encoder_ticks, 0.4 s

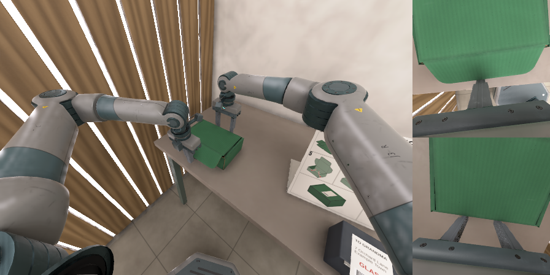R joints 97 0 -103 60 -80 82 84, 715 55 59, 4 -2 -100, 43 90 0, 70. L joints 90 46 -94 128 81 -83 58, 507 180 32, 13 -6 -99, -42 -91 0, 0. Torso joints 596. Base. Head 13 42. Camera 137 21 527, 72 17 -67, 23 -97 0
3155,2049,873,2730,1142,2980,3000,70,3076,2566,978,3503,2968,1109,2709,0,596,0,0,2048,2197,2526

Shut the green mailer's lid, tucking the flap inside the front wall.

3155,2049,873,2735,1143,2979,3004,70,3116,2553,1009,3477,3028,1081,2692,0,595,0,0,2048,2197,2526
